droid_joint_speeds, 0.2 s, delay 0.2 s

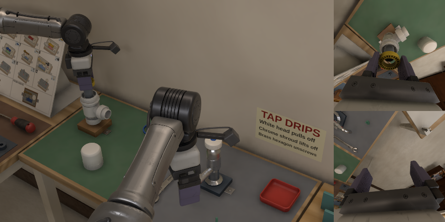R joints 93 29 -82 81 -89 100 -127, 603 -151 307, 0 0 -100, 0 -100 0, 94. L joints 91 71 -98 96 89 -83 13, 497 470 181, 0 0 -100, -21 -98 0, 47. Torso joints 470. Base. Camera 417 -823 1003, 19 77 -60, 96 -29 -6

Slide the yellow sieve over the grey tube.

[0.00, 0.00, 0.00, 0.00, 0.00, 0.00, 0.00, 0.00, -0.05, -0.01, -0.01, 0.00, -0.02, 0.05, 0.01, 0.55, 0.000, 0.000, 0.000, 0.00]
